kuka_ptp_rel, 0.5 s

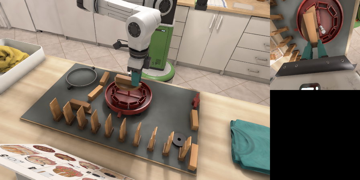R joints 54 98 -86 124 99 -89 -17, 782 -4 172, 0 0 -100, -100 6 0, 21. Torso joints 382. Base. Camera 1292 97 614, -71 -15 -69, -25 97 5

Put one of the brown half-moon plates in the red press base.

PTP_REL {A1 -0.12, A2 -4.71, A3 -6.20, A4 0.67, A5 -7.43, A6 2.44, A7 0.62}
GRIP(0.1)
